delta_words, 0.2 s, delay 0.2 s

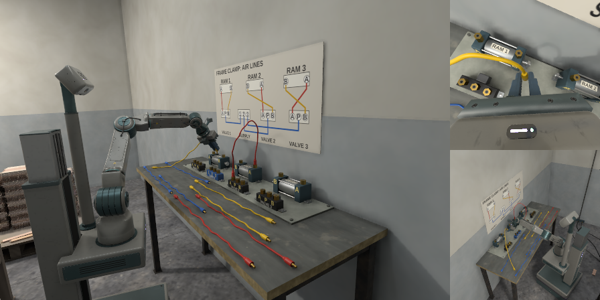R -66 278 1463, 44 78 44, 82 -16 -55, 14. Base. Camera 429, -1 20 98, 100 4 0

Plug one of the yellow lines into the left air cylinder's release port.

R right 36 up 2 away 66 tipaway 10 cw 3 tipleft 4 close 14
